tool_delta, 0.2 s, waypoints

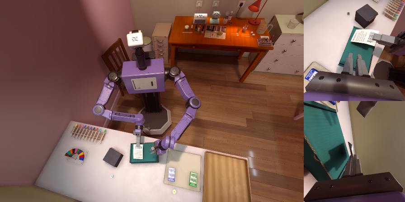R -218 1096 263, -6 26 -96, -1 -96 -26, 0. L -99 1060 205, -60 79 -12, -19 0 98, 13. Base. Camera 2028, -8 85 52, 100 10 0

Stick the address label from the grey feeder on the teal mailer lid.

R533499498500509499501 L500500500 B500500500
